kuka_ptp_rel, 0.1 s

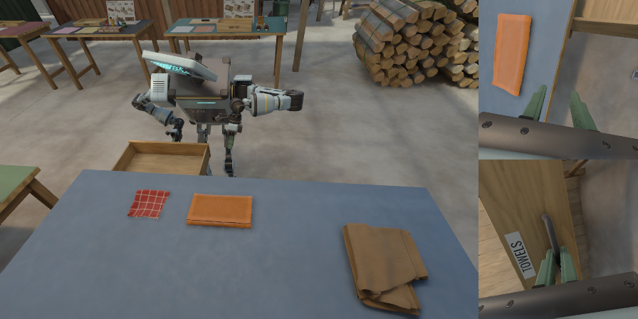R joints -12 58 -59 126 -98 -77 27, 176 -269 683, 97 -2 -25, -25 1 -97, 10. L joints 138 60 -90 136 83 -79 -14, 449 201 962, 43 -15 -89, -90 1 -43, 39. Torso joints 331. Base. Camera 1295 338 1736, -69 -8 -72, -8 100 -4

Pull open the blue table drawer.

R: PTP_REL {A1 -0.03, A2 -0.03, A3 -0.03, A4 -0.02, A5 -0.05, A6 -0.02, A7 0.00}
R: GRIP(29.6)
